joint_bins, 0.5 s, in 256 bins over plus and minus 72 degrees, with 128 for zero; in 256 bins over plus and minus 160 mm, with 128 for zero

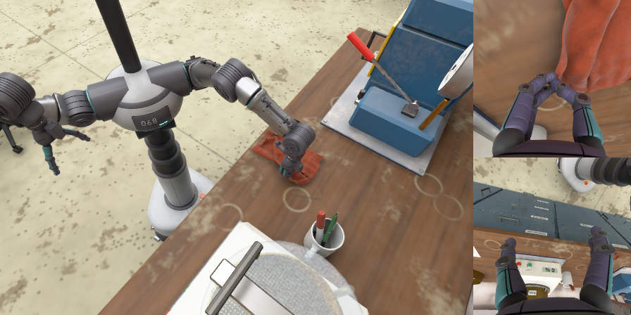R joints 159 56 66 108 -45 -102 -82, 240 -200 224, 13 13 -98, -71 71 0, 83, tips 0 -50 96, 8 49 97, -8 49 97. L joints 126 4 -26 62 20 -68 -112, 421 302 45, 0 0 -100, -8 100 0, 0, tips 0 4 96, 8 -1 98, -8 4 96. Torso joints 271. Camera 709 -7 738, -49 24 -84, 43 90 1

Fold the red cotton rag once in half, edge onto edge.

128 128 128 128 128 128 128 255 128 128 128 128 128 128 128 128 128 126 151 132 103 129 104 118 0 128 128 128 128 128 128 128 128 128 128
